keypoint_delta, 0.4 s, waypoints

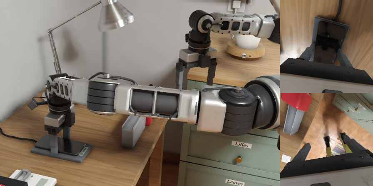R 197 534 1175, 0 100 0, 88 0 47, 110. L -227 714 1085, -3 100 1, 29 0 96, 73. Camera 739, 2 44 90, 100 -4 0

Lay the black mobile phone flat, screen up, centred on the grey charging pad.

L500501499503500511496500489
